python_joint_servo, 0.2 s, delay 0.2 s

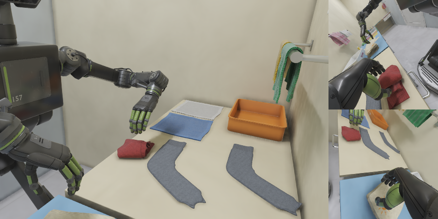R joints 111 70 -112 123 -90 47 -172, 424 -212 944, 1 0 -100, 70 71 1, 48, tips 15 15 124, 21 78 126, 4 78 125, -13 79 121, -27 81 109. L joints 36 64 -32 108 114 -75 -60, 386 226 904, 1 -22 -98, 0 98 -22, 53, tips 15 -13 125, 21 -80 126, 4 -81 126, -13 -81 121, -27 -83 109. Torso joints 371. Base. Camera 800 -518 1293, -36 87 -34, 91 40 5
right.servo_j([1.935, 1.226, -1.954, 2.142, -1.577, 0.822, -3.008])
right.gripper.move(0.048)
right.move_thumb(0.015, 0.015, 0.124)
right.move_index(0.021, 0.078, 0.126)
right.move_middle(0.004, 0.078, 0.125)
right.move_ring(-0.013, 0.079, 0.121)
right.move_little(-0.027, 0.081, 0.109)
left.servo_j([0.622, 1.117, -0.563, 1.880, 1.990, -1.317, -1.055])
left.gripper.move(0.053)
left.move_thumb(0.015, -0.013, 0.125)
left.move_index(0.021, -0.080, 0.126)
left.move_middle(0.004, -0.081, 0.126)
left.move_ring(-0.013, -0.081, 0.121)
left.move_little(-0.027, -0.083, 0.109)
torso.move(0.371)
base.move(0.000, 0.000, 0.000)

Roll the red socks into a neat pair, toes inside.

right.servo_j([1.936, 1.226, -1.954, 2.142, -1.576, 0.822, -3.009])
right.move_index(0.021, 0.078, 0.125)
right.move_middle(0.004, 0.079, 0.125)
right.move_little(-0.028, 0.081, 0.109)
left.servo_j([0.767, 1.013, -0.687, 1.986, 1.747, -1.317, -0.738])
left.gripper.move(0.054)
left.move_thumb(0.015, -0.012, 0.125)
left.move_index(0.021, -0.081, 0.126)
left.move_ring(-0.013, -0.082, 0.121)
left.move_little(-0.027, -0.084, 0.109)
